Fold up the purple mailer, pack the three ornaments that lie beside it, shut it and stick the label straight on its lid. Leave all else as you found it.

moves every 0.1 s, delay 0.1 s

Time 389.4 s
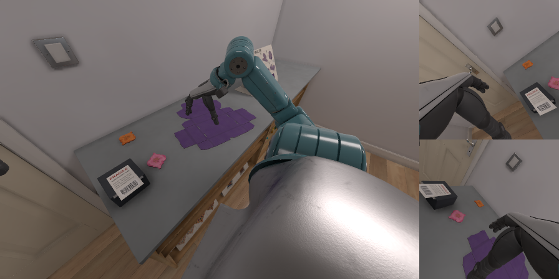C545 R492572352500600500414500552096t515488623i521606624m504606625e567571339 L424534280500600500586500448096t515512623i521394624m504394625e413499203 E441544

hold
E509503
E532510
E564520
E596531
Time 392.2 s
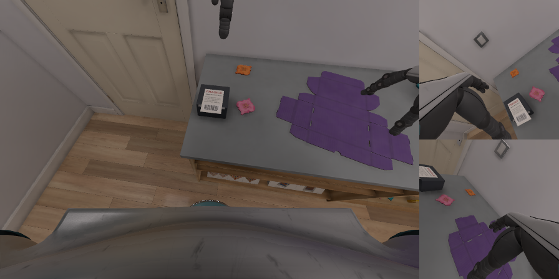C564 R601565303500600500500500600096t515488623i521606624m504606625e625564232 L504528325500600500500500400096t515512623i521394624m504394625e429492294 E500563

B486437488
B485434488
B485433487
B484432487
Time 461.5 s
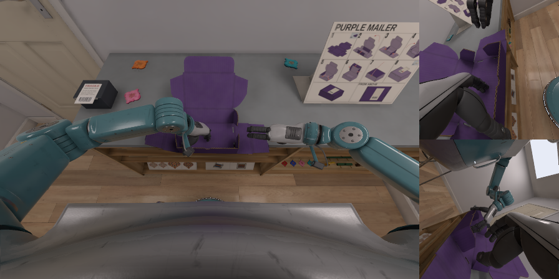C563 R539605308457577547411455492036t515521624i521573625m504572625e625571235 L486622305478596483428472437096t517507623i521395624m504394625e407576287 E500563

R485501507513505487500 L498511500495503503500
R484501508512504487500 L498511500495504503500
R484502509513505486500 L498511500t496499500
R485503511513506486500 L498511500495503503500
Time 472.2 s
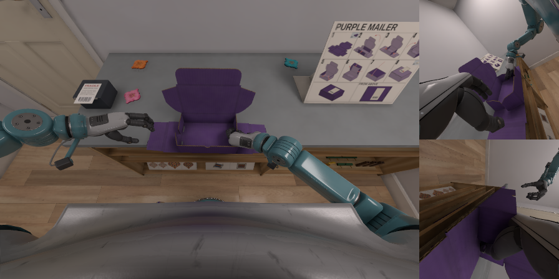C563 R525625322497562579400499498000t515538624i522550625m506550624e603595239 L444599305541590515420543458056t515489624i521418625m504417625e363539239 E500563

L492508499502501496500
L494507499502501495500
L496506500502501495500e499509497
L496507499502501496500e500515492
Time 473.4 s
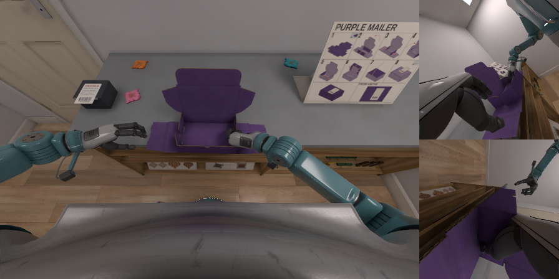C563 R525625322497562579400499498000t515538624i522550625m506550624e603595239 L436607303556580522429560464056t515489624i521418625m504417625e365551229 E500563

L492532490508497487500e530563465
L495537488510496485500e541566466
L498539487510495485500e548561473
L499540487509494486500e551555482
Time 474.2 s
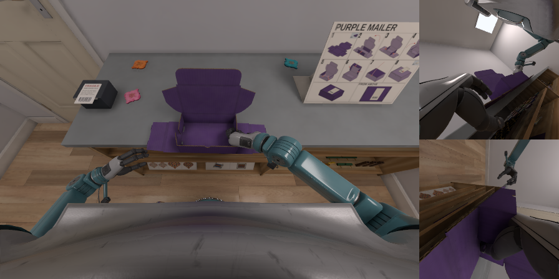C563 R525625322497562579400499498000t515538624i522550625m506550624e603595239 L434634294576545547462589477056t515489624i521418625m504417625e398595213 E500563

L505531502e522516526
L503518503e509506516
L500506502499500501500e501501505
hold
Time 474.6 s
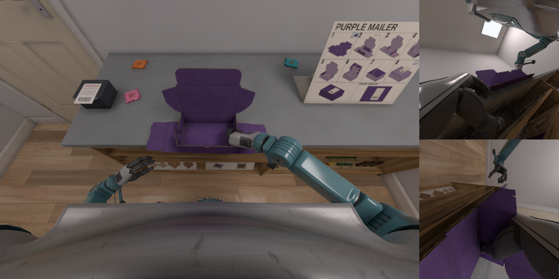C563 R525625322498562579400499498000t515538624i522550625m506550624e603595239 L436646293578536551470593480056t515489624i521418625m504417625e409603222 E500563

hold
hold
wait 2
L499500501
hold
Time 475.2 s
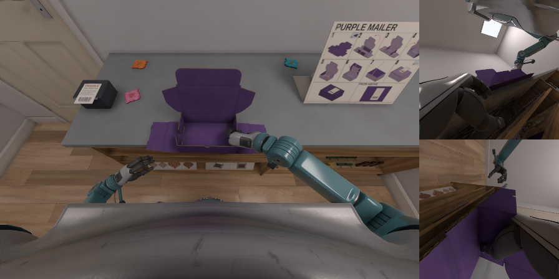C563 R525625322497562579400499498000t515538624i522550625m506550624e603595239 L435646293578537551469593480056t515489624i521418625m504417625e409603222 E500563

hold
hold
L501499512
L501497522
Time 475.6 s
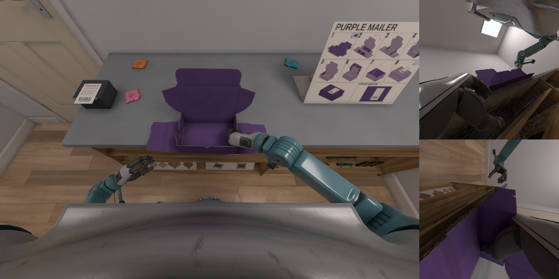C563 R525625322497562579400499498000t515538624i522550625m506550624e603595239 L435646294578537551469593480056t515489624i521418625m504417625e409603222 E500563

L500492523499500501500
L499486517498501503500
L498479510497502505500
L498475505497503505500
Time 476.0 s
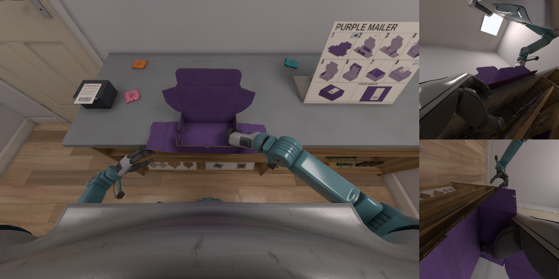C563 R525625322497562579400499498000t515538624i522550625m506550624e603595239 L435642302577540550466592479056t515489624i521418625m504417625e408603225 E500563

L499474504497505505500e482489488
L501474506497506505500
L503475508497508505500
L505475510498509504500
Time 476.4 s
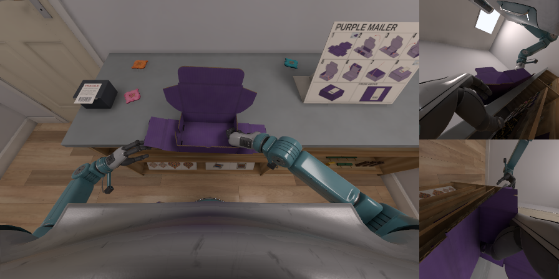C563 R525625322498561579400499498000t515538624i522550625m506550624e603595239 L435631303577548542457587477056t515489624i521418625m504417625e401599221 E500563

L508475512498511504500
L511476513499511503500
L514476514499512503500
L517477513499512502500
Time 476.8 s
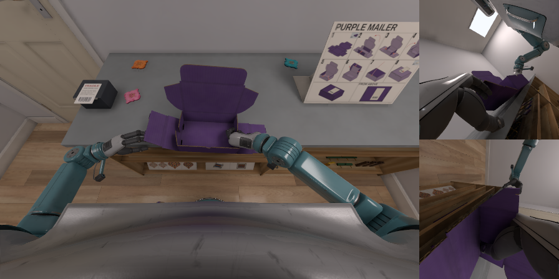C563 R525625322498561579400499498000t515538624i522550625m506550624e603595239 L439621308580553528450585482056t515489624i521418625m504417625e395596226 E500563

L519480513499513502500e493494528
L522482512500514502500
L525485512500514502500
L527488510500513501500
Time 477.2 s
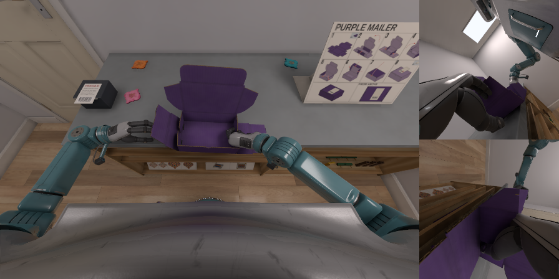C563 R525625322498561579400499498000t515538624i522550625m506549624e603595239 L447612312582556512444583493056t515489624i521418625m504417625e392594238 E500563

L529493507500510500500
L530497504500507500500
L530500502499505501500
L529502501500504504500i500499500
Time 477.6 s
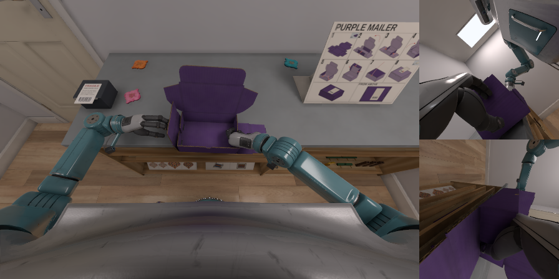C563 R525625322498561579400499498000t515538624i522550625m506550624e603595239 L459610314582557501443582500056t515489624i521418625m504417625e397595248 E500563

L525504501500502508500
L520505501500500513500
L515506500500500516500e490492506
L512506500500500518500
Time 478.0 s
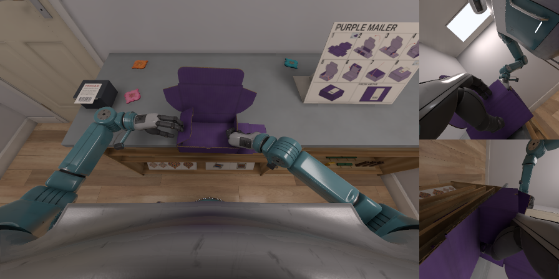C563 R525625322498561579400499498000t515538624i522550624m506550624e603595239 L468611314574567498433574502055t515489624i521418625m504419624e399595251 E500563

L509506501500500519500
L508505501501500518500m500498501
L504504501501500511500m500498501
L502502501500500504500
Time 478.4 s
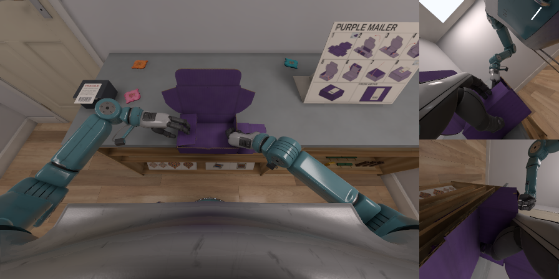C563 R525625322499561579400500498000t514538624i522550624m506550624e602596239 L471614313555584499416555503056t515489624i521417625m504417625e394591255 E500563

hold
hold
hold
L503503499500499505500t500496500i500504500m500505500
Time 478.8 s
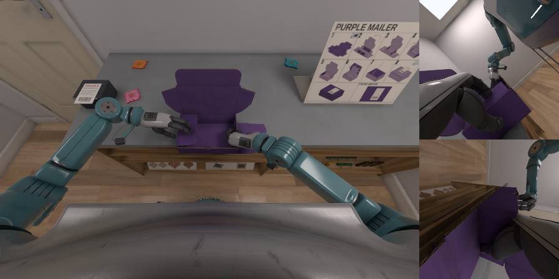C563 R525625322499561579400500498000t514538624i522550624m506550624e602596239 L471614314554584499416554503057t515489624i521417625m504416626e394590255 E500563

L505504498500498510500
L506504498500498512500t500499500i500501500m500501500
L506504498500498510500t500496499i500502500m500501499
L504503499500499506500t500495499i500503500
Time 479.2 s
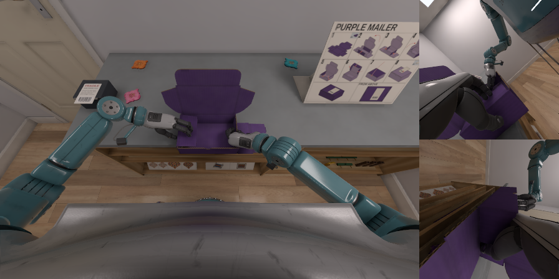C563 R525625322498561579400499498000t514538624i522550624m506550624e602595239 L472615313542591500409542500051t515486624i521420625m504419625e393589256 E500563

Li500503500
Lt500495500i500504500m500503500
Lt500503501i500500501
hold
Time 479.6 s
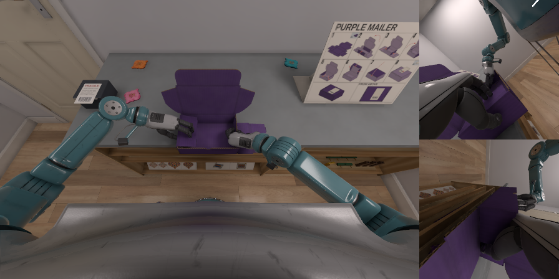C563 R525625322498561579400499498000t514538624i522550624m506550624e602595239 L473615312539592501408539500045t515481624i521422625m504420625e393588257 E500563

L501502500500500501500t499500500i500501500m500500501
L501504500500500505500t500492499i500505499m500501500
L501505501499500509500
L502506501499500510500i500505499m500502499
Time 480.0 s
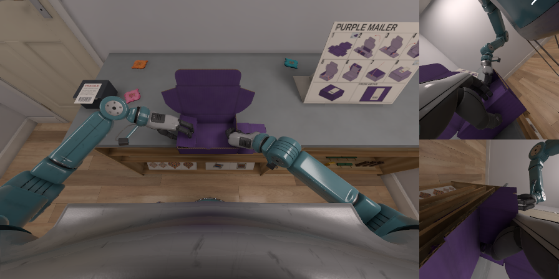C563 R525625322498561579400499498000t514538624i522550624m506550624e602595239 L473616312535594501406535500042t515479624i521424625m504421625e393588258 E500563

L502507501500500510500t500496500i500505500m500502500
hold
hold
Lt500498500i500501500
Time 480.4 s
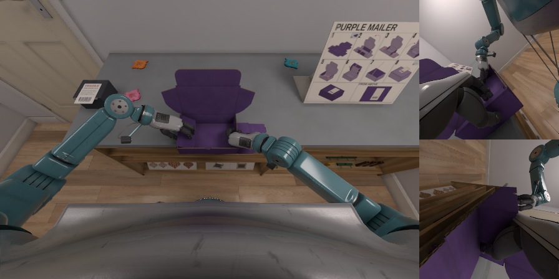C563 R525625322498561579400499498000t514538624i522550624m506550624e602595239 L473618312525597501403525500037t515477624i521426625m504423625e393587261 E500563

Lt500500499
Lt500501500i501500500m500499500
L500504501500500504500t500497500i500502500m500501500
L500509501500500510500
L500509501500500510500m500501500
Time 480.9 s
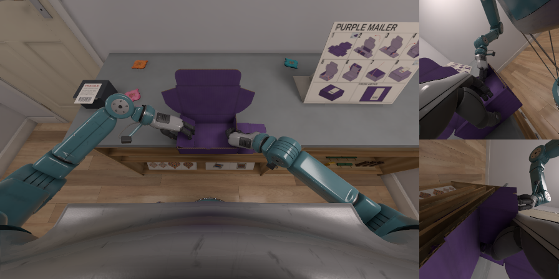C563 R525625322498561579400499498000t514538624i522550624m506550624e602595239 L473618312523597501403523500038t515477624i521426625m504423625e393587261 E500563

L500506501t500496499i500505499m500503500
L500503501500500502500t500496499
L500502500
Li500504500
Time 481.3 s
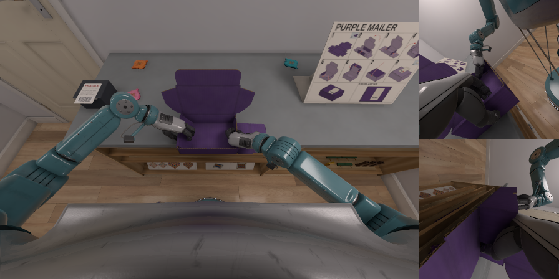C563 R525625322498561579400499498000t514538624i522550624m506550624e602595239 L472621312514599501401514500031t515473623i521428625m504426625e394586264 E500563

L500502501499500501500t500496500i500504500m500501500
L500503501499500505500i500505500m500502500
L499505501500500508500t501495499i500506499
L499504501500500506500t501493499i500507499m500503500
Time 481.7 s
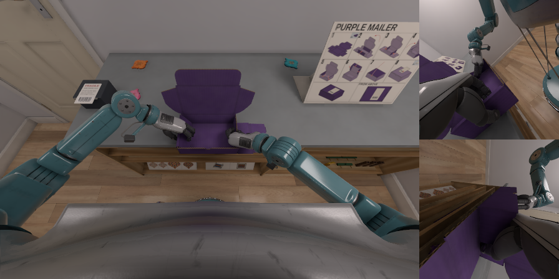C563 R525625322498561579400499498000t514538624i522550624m506550624e602595239 L472621312510600500400510499028t515472624i521430625m504428625e394586264 E500563

Lt501492498i500507499m500503499
L500502500500500501500t501493498i500506499m500503499
Lt501492498i500507499m500503499
Li500505499
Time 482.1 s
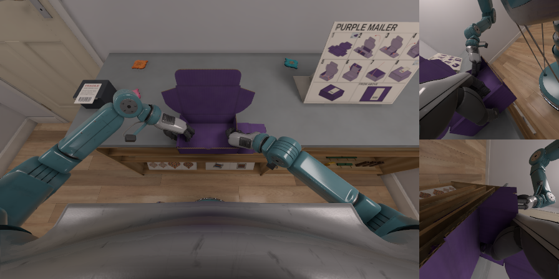C563 R525625322498561579400499498000t514538624i522550624m506550624e602595239 L471622312506600501400506499021t516468623i521434625m504431624e395586266 E500563

L501501501t501492498i500506499m500502500
L500501501500500499500t501489497i500507498m500502500
L500501501500500498500t501487497i499509498m500503500
L499502500500500498500t501486496i499510497m500503499
L499502500500500498500t501486496i499511497m500504499
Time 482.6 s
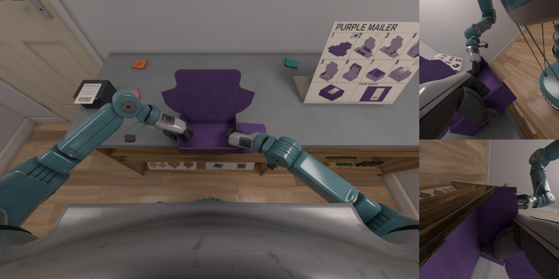C563 R525625322498561579400499498000t514538624i522550624m506550624e602595239 L471622312507600501400507499018t516467623i521434625m504433624e395586265 E500563

L499502501500501498500t502485495i500513496m500505499
L499503501499501497500t502484495i500514496
L499502501499500496500t502483494m500506498
L499502501500500494500t502482494i499515496
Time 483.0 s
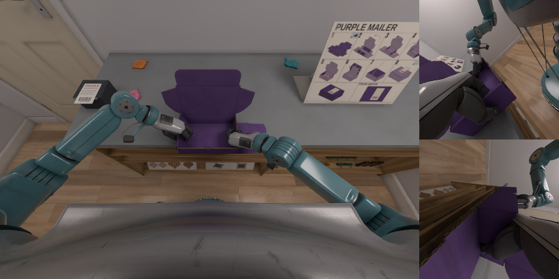C563 R525625322498561579400499498000t514538624i522550624m506550624e602595239 L471622312510599501401510500017t515466623i521434625m504434624e394586264 E500563

L499502500500500493500i499516495m501507498
L499502500500500493500t502480493i499517495
L499502501
Lt502479492i500518494m500508497
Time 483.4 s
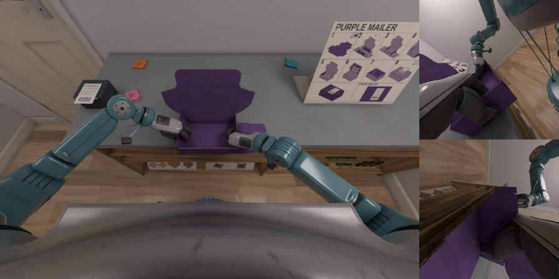C563 R525625322498561579400499498000t514538624i522550624m506550624e602595239 L470622312519598500402519500016t515465623i521434625m504434625e393587261 E500563

Li499519493m500509496
Lt503478491i499520492
hold
L501501501500500499500t503477490i500521492m500510496
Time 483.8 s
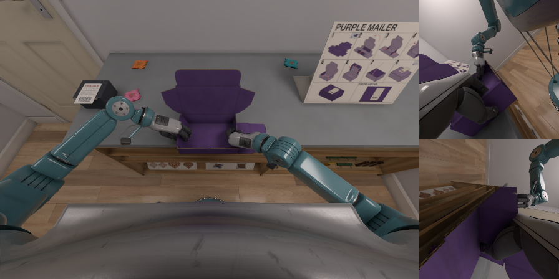C563 R525625322498561579400499498000t514538624i522550624m506550624e602595239 L470622312521598500402521500015t515464623i521434626m504434625e392587261 E500563

L500501501500500497500
L500500501500500495500
L500500501500500495500
L501499501500500494500i499515494m500505498
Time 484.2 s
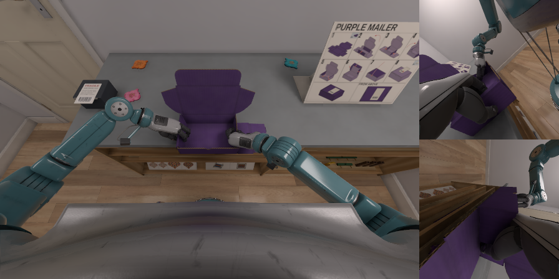C563 R525625322498561579400499498000t514538624i522550624m506550624e603595239 L470622312523597500403523500010t516463622i522438625m504437624e392587260 E500563

L502499501500500494500t502480492i499514495m500504499
L501499501500500494500
L501499501500500494500
L502499501500500494500
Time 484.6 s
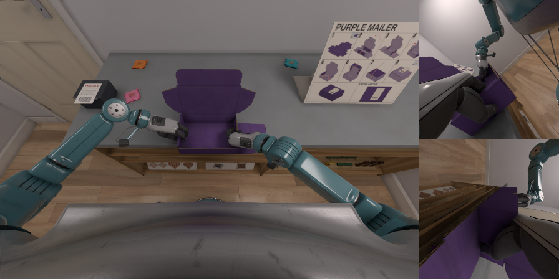C563 R525625322498561579400499498000t514538624i522550624m506550624e603595239 L470621312531595500405531499004t516460622i522441624m504440623e392587257 E500563

hold
hold
R503509500t503523491i498486494m499493497 L504500500500501505500t502482493
R503508501t501508497i499495498m500498499 L505500500500501511500t502485494i498513494
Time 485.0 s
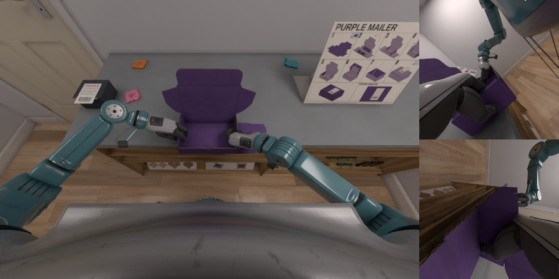C563 R525625322498561579400499498000t514538624i522550624m506550624e603595239 L470621312535594500406535499004t516460622i522441625m504440623e392588256 E500563

R502506501t500499500i501500500m501500500 L506500501500500514500t501486495i498512495m501504498
R502504501t501499500i501501500m500501500 L506500501500500515500t501487495i499510495m501503498
R502503501t500499500i501502500m500502500 L505500501500500515500t501488496i500509497m500502499
R502500499t500499500i500503500m500503500 L505500501500499514500i500508497
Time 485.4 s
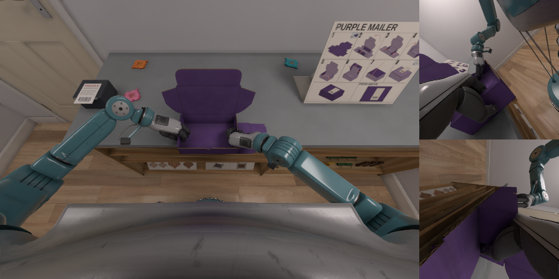C563 R525625322498561579400500498000t514535624i521550625m506551624e603595239 L470622312517599500401517500005t516461622i521442624m505441623e392586262 E500563

R502492496t500495500i500509500m501508500 L503500501500499509500m500501500
R501482492t501491499i500514500m500511500 Lt501486495i499509497m500503499
R500476489t501493500i500511501m499510501e502499493
R500476489t501498500e501499494
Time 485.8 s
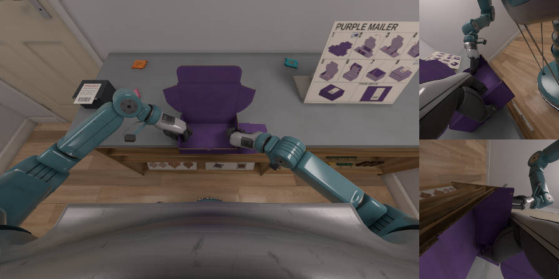C564 R525623321498561579400500498009t514532624i522556625m506556624e604594238 L470622312504600500400504499005t516461623i521442624m504441623e394585266 E500563

R500476489m499503501e502498497 L501501500
R501478490m499501500
R501486494
R500495498
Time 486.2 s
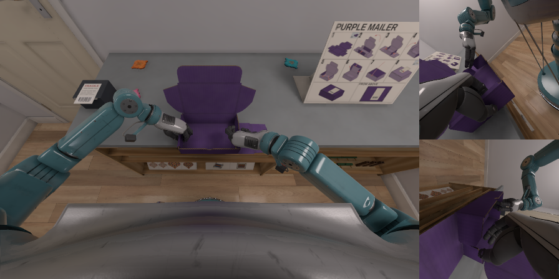C564 R525612316498561580400500498022t515528624i522565626m505564625e605594236 L471622312504600500400504499005t515461623i521442624m504441623e395585266 E500563

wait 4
R500500500
hold
hold
R487492506493502500500t500505500i500494500m500495500 Lt502487496m500504499
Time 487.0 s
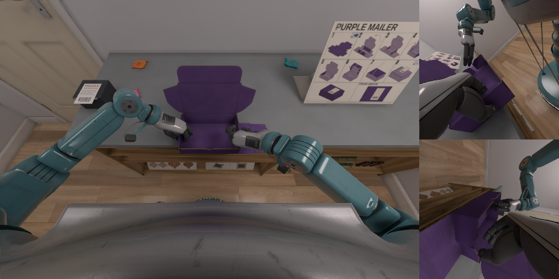C564 R526610315498561580400500498021t515529624i522565626m504564625e605593236 L471622312504600500400504499005t515461623i521442624m504441623e395585266 E500563

R474484512485502501500
R467480516482502501500i499494499m500495500
R467481516482502500500t500504500i499493499m500495500 Li500510497m501505498
R466483514482502500500t500504500m500495500
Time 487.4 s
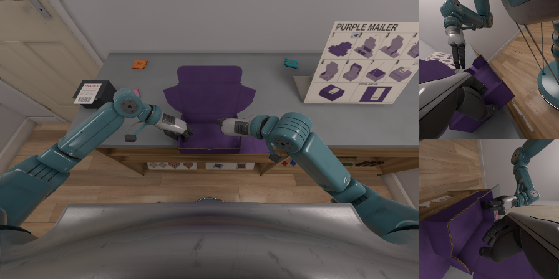C564 R517605319499573569400499500012t515533624i521559626m504560625e594598251 L471622312504600500400504499005t516461623i521442624m504441623e395585266 E500563

R466486512482502501500t500504500i500496500m500495500
R465490509482502501500t500504500i500496500m500495500
R464494507482502501500t500504500i500496500m500495500e462488534
R462499505482502501500t500504500e470483533
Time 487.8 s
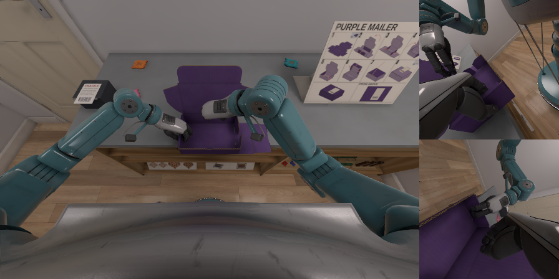C564 R503600323501588547400499504002t515537624i521553625m504554625e576596271 L471622312504600500400504499005t516461623i521442625m505441623e395585266 E500563

R462502504482502501500t500504500e477479532
R462503503482502501500t500504499i500497499m500498499e478477529
R462503504482502501500t501513495i499490497m500496498e473480523
R461504504483502501500t501516493i499488495m500495497e466484515
